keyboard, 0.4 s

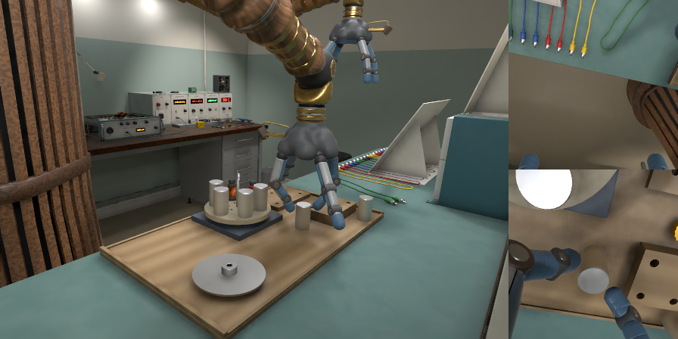R 116 263 691, -1 100 0, 96 1 28, 42, tips 0 -31 179, 146 0 158, 0 31 179, -146 0 158. L 303 -8 1148, 0 100 0, 31 0 -95, 195, tips 0 110 179, 110 0 179, 0 -110 179, -110 0 179. Camera 330, 1 26 96, 100 -3 0

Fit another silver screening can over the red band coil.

R> f2 x15 thumb 0 4 0 middle 0 -6 1
